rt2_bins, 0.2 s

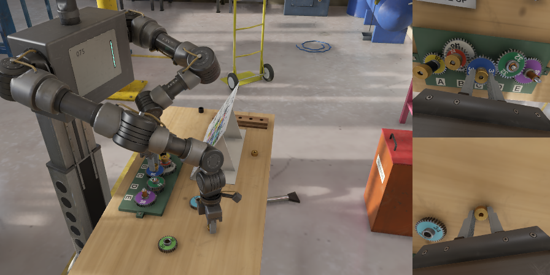R 600 -80 15, 0 0 -100, 66 -75 0, 28. L 283 42 78, 0 0 -100, 19 -98 0, 26. Base. Camera 1032 -856 988, -41 72 -56, 88 48 -2

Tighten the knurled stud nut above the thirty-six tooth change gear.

0 128 128 128 128 128 128 252 128 128 128 128 128 43 254 128 128 128
